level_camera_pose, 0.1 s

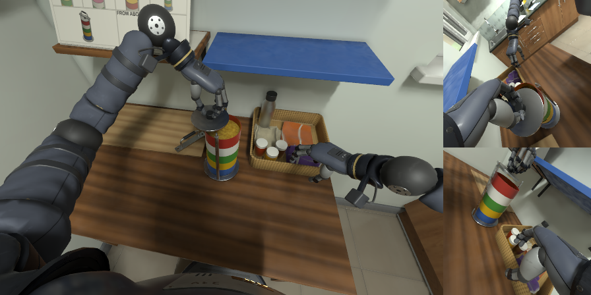R 246 449 270, -14 97 20, -54 -24 80, 59, tips 15 10 125, 24 84 126, 7 84 126, -10 40 66, -21 39 60. L -35 324 380, -1 100 -1, -98 -1 20, 15, tips 16 -32 124, 22 -63 125, 4 -62 125, -13 -57 122, -27 -59 109. Base. Head 8 52. Camera 597, 0 79 62, 100 0 0
R562612318486597520446476580059t500500500i500500500m500500500r500500500l500500500 L491581345499600499402499520015t500500500i500500500m500500500r500500500l500500500 B500500500 E500500

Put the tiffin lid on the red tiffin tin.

Rl500500499 L496581344499600499402499520001t502482494i499511497m500507497 E501500
